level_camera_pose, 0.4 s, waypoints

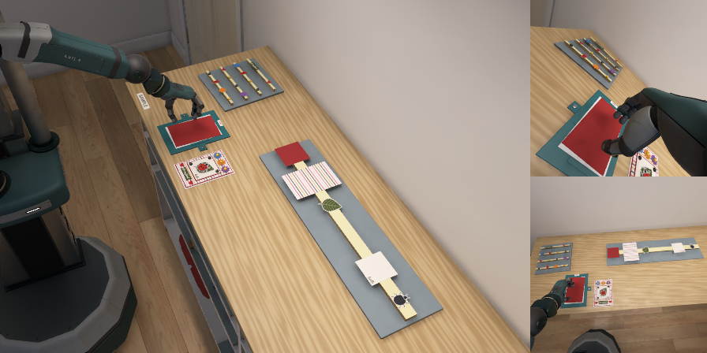R -236 989 1174, 0 100 0, 91 0 41, 43, tips 15 17 125, 21 75 126, 4 75 126. Base. Camera 1063, 0 73 68, 100 0 0
R441747543500600500591500541043t500500500i500500500m500500500 B500500500

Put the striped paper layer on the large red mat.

R451744548524597510588474539025t500510500i500489500m500490499
